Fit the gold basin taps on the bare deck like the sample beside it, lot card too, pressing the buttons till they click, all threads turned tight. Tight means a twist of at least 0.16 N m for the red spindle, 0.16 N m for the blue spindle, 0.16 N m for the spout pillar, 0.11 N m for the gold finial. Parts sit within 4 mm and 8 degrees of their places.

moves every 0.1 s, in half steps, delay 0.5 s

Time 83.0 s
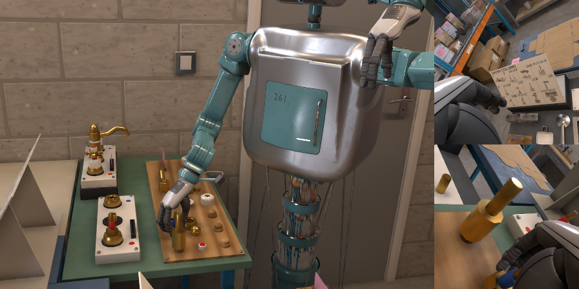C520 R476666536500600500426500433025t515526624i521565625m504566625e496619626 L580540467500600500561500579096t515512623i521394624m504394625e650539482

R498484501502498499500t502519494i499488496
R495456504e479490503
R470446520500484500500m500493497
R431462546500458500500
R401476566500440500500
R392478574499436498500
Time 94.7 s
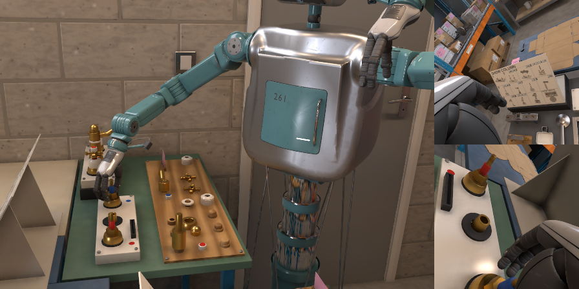C520 R425657568500600501454501411038t512517625i521571626m504571625e468592651 L579540468500600500561500579096t515512623i521394624m504394625e650539482

R443502517502492499500
R467502502500492500500
R501502486500492500500i499496499
R520500480501492502500
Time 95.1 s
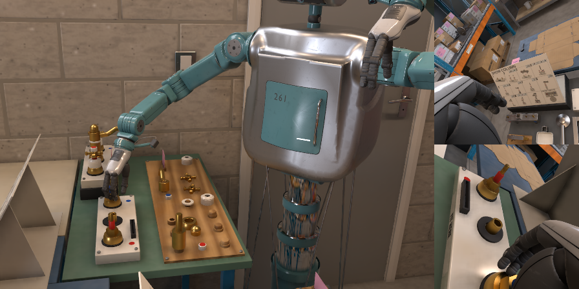C520 R428657572500600500460500408034t516524625i521571626m505574626e468589656 L580540467500600500561500579096t515512623i521394624m504394625e650539482

R524500485501492502500
R516500494
Ri500501500
hold
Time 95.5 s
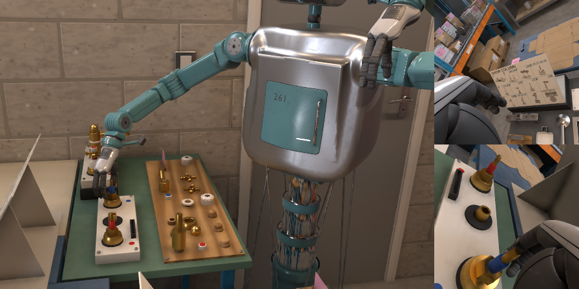C520 R420657574500600500466500406033t515523625i521571626m504571625e466588653 L579540468500600500561500579096t515512623i521394624m504394625e650539482

hold
R502500499t500503500i500499500m500497500
R502500499499502498500t500505500i500496500m500495500
R502500499499504498500t500505500m500495500
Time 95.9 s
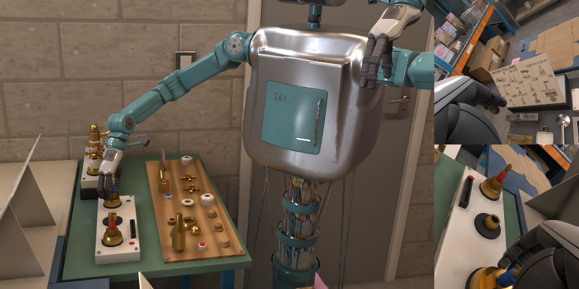C520 R424657571500600501470500405032t515523625i521570625m504571625e466588652 L580540467500600500561500579096t515512623i521394624m504394625e650539482

R499500498500506500500t500500499i500496500m500495500
R499500498500512500500i500496500m500500499
R500500500500522500500i500496500
R500500500500536500500i500496500
R502500499500546500500t500504500i500498500m500498500
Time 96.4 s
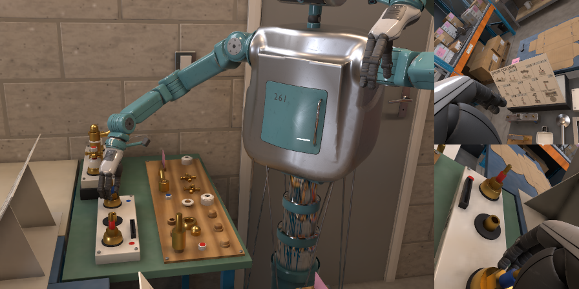C520 R424657571500600500469500405028t515525625i521569625m504567626e466588653 L580540467500600500561500579096t515512623i521394624m504394625e650539482

R502500499500556500500t502516497i500492498m500494499
R499500498500566500500t503526492i499486494m500491497
R497500500500574500500t504528490i499483493m500490496
R499500498500578500500t504528490i499482493m500490496
